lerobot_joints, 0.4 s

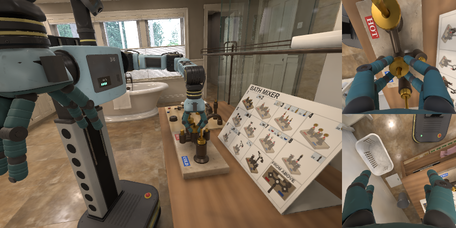R joints -36 85 63 116 -82 115 114, 345 -429 303, 0 0 -100, 0 100 0, 112, tips 19 -66 131, 19 66 131, -19 66 131, -19 -66 131. L joints 86 15 -95 81 87 -83 -102, 491 10 121, 0 0 -100, 98 21 0, 18, tips 20 16 130, 19 -18 130, -19 -16 130, -19 18 130. Torso joints 650. Base. Camera 586 -577 416, -30 89 -36, 95 29 -7
{"right_j1.pos": -36.4, "right_j2.pos": 84.8, "right_j3.pos": 62.9, "right_j4.pos": 115.9, "right_j5.pos": -81.9, "right_j6.pos": 115.5, "right_j7.pos": 113.6, "right_grip.pos": 100, "right_thumb_x.pos": 18.6, "right_thumb_y.pos": -65.8, "right_thumb_z.pos": 131.2, "right_index_x.pos": 18.6, "right_index_y.pos": 65.7, "right_index_z.pos": 131.2, "right_middle_x.pos": -18.6, "right_middle_y.pos": 65.7, "right_middle_z.pos": 131.2, "right_ring_x.pos": -18.6, "right_ring_y.pos": -65.7, "right_ring_z.pos": 131.2, "left_j1.pos": 86.2, "left_j2.pos": 14.5, "left_j3.pos": -95.1, "left_j4.pos": 80.6, "left_j5.pos": 87.4, "left_j6.pos": -83.3, "left_j7.pos": -101.5, "left_grip.pos": 17, "left_thumb_x.pos": 20.0, "left_thumb_y.pos": 16.2, "left_thumb_z.pos": 129.8, "left_index_x.pos": 18.6, "left_index_y.pos": -18.4, "left_index_z.pos": 130.2, "left_middle_x.pos": -18.6, "left_middle_y.pos": -16.1, "left_middle_z.pos": 129.7, "left_ring_x.pos": -18.6, "left_ring_y.pos": 17.8, "left_ring_z.pos": 130.4, "t1.pos": 650.3, "forward.pos": 0.0, "left.pos": 0.0, "turn_left.pos": 0.0}

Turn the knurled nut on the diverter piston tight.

{"right_j1.pos": -36.3, "right_j2.pos": 85.3, "right_j3.pos": 63.1, "right_j4.pos": 115.6, "right_j5.pos": -81.5, "right_j6.pos": 115.7, "right_j7.pos": 113.8, "right_grip.pos": 100, "right_thumb_x.pos": 18.6, "right_thumb_y.pos": -65.8, "right_thumb_z.pos": 131.2, "right_index_x.pos": 18.6, "right_index_y.pos": 65.7, "right_index_z.pos": 131.2, "right_middle_x.pos": -18.6, "right_middle_y.pos": 65.7, "right_middle_z.pos": 131.2, "right_ring_x.pos": -18.6, "right_ring_y.pos": -65.7, "right_ring_z.pos": 131.2, "left_j1.pos": 86.8, "left_j2.pos": 14.5, "left_j3.pos": -95.3, "left_j4.pos": 80.3, "left_j5.pos": 88.1, "left_j6.pos": -83.5, "left_j7.pos": -130.7, "left_grip.pos": 2, "left_thumb_x.pos": 18.5, "left_thumb_y.pos": 8.1, "left_thumb_z.pos": 127.0, "left_index_x.pos": 19.1, "left_index_y.pos": -3.0, "left_index_z.pos": 123.8, "left_middle_x.pos": -18.6, "left_middle_y.pos": -2.4, "left_middle_z.pos": 124.6, "left_ring_x.pos": -18.6, "left_ring_y.pos": 1.4, "left_ring_z.pos": 124.2, "t1.pos": 647.6, "forward.pos": -0.1, "left.pos": -0.1, "turn_left.pos": 0.0}
